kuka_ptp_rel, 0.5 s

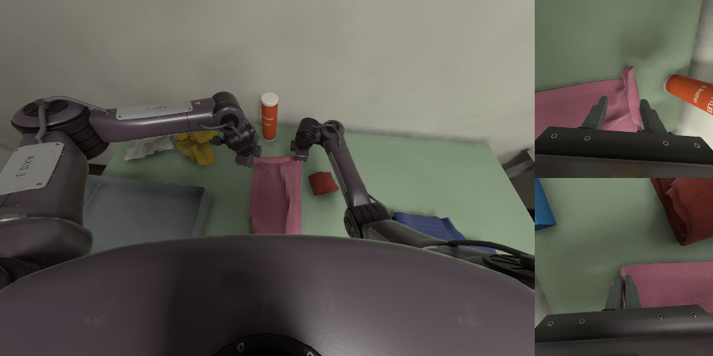R joints 27 6 -13 70 -60 -81 -13, 574 -138 40, 18 -2 -98, -98 12 -18, 4. L joints 80 30 -96 101 -68 -28 52, 507 58 137, 34 -8 -94, 91 -24 35, 50. Torso joints 786. Base. Head 0 62. Camera 121 0 697, 47 0 -89, 0 -100 0

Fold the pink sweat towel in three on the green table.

R: PTP_REL {A1 1.74, A2 -0.31, A3 -1.41, A4 -2.12, A5 -0.76, A6 1.21, A7 -2.44}
R: GRIP(0.0)
L: PTP_REL {A1 0.01, A2 -0.06, A3 0.00, A4 -0.02, A5 -0.04, A6 -0.01, A7 0.04}
SET_base({forward 7.3, left 32.8, turn_left -4.30})
